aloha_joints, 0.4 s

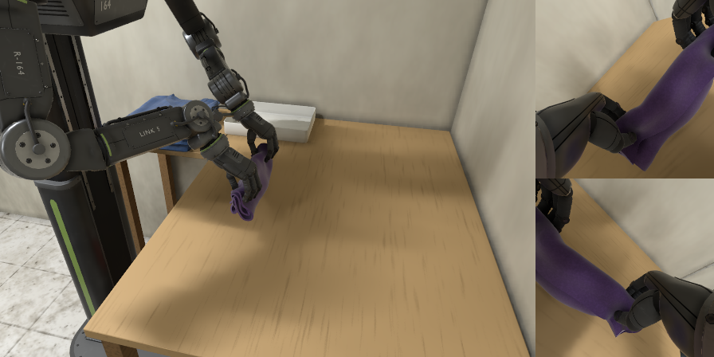R joints 8 28 -57 108 -11 -68 63, 391 -76 113, 2 0 -100, 100 4 2, 12, tips 13 29 104, 17 54 105, 3 55 105, -11 52 103, -23 51 92. L joints 11 34 -60 109 -7 -65 64, 391 94 113, 1 0 -100, -100 9 -1, 12, tips 14 -28 104, 18 -53 105, 3 -52 105, -11 -50 102, -24 -50 92. Torso joints 940. Base. Camera 610 -766 612, -19 82 -54, 97 23 0
[0.200, 0.588, -1.054, 1.906, -0.125, -1.139, 1.116, 0.15, 0.014, -0.028, 0.104, 0.018, -0.053, 0.105, 0.003, -0.052, 0.105, -0.011, -0.050, 0.102, -0.024, -0.050, 0.092, 0.148, 0.493, -0.996, 1.882, -0.190, -1.191, 1.093, 0.15, 0.013, 0.029, 0.104, 0.017, 0.054, 0.105, 0.003, 0.055, 0.105, -0.011, 0.052, 0.103, -0.023, 0.051, 0.092, 0.940, 0.000, 0.000, 0.000]

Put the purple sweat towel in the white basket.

[0.271, 0.564, -1.029, 1.909, -0.044, -1.189, 1.061, 0.00, 0.015, -0.048, 0.096, 0.018, -0.042, 0.101, 0.003, -0.047, 0.103, -0.010, -0.047, 0.101, -0.023, -0.051, 0.092, 0.211, 0.497, -0.960, 1.897, -0.104, -1.226, 1.037, 0.01, 0.015, 0.048, 0.096, 0.017, 0.042, 0.101, 0.003, 0.049, 0.103, -0.011, 0.049, 0.102, -0.023, 0.051, 0.092, 0.941, 0.000, 0.000, 0.000]
